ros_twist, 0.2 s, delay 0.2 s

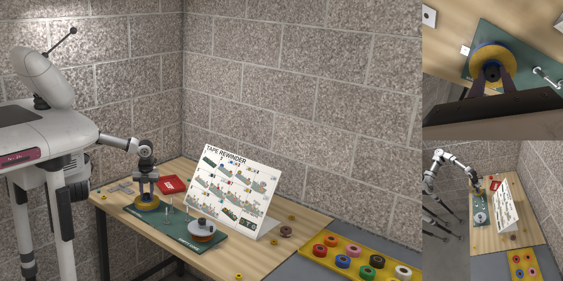R 654 110 73, 1 0 -100, 64 -77 1, 32. Base. Camera -405 -1215 996, 69 62 -36, 68 -74 3

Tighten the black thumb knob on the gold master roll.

twist: {linear: {x: 0.001, y: -0.002, z: -0.001}, angular: {x: -0.01, y: -0.01, z: -2.07}}
gripper: {position: 0.000}
cmd_vel: {linear: {x: 0.000, y: 0.000}, angular: {z: 0.00}}
